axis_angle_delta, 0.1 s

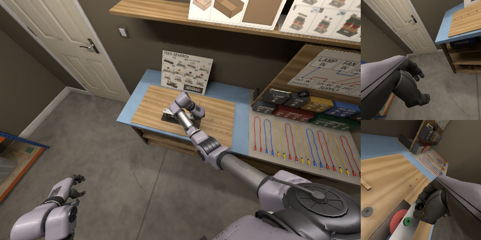R 532 -348 127, 1 0 -100, -58 -81 -1, 16, tips 15 27 125, 21 56 126, 5 59 125, -12 43 56, -28 40 51. L 441 389 206, 0 0 -100, -100 0 0, 44, tips 15 -18 124, 23 -76 126, 5 -76 125, -13 -76 122, -34 -77 109. Base. Head -29 62. Camera 216 -32 871, 41 -23 -88, -49 -87 0

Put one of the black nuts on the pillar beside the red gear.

right position: -0.3 -0.1 -0.1; rotation: -0.02 0.06 -1.00 11.7; gripper: 0.1; thumb: 0.2 1.9 -0.5; index: -0.1 -0.8 -0.3; middle: 0.0 -0.8 -0.4; ring: 0.0 -0.1 0.0; little: 0.0 -0.1 0.0
left position: 0.0 0.0 0.0; rotation: -0.56 0.82 -0.11 0.1; gripper: 4.4; thumb: 0.0 0.1 0.0; index: 0.0 0.0 0.0; ring: 0.0 0.0 0.0; little: 0.0 0.0 0.0
base: 0.0 0.0 0.0
head: 0.1 -0.1
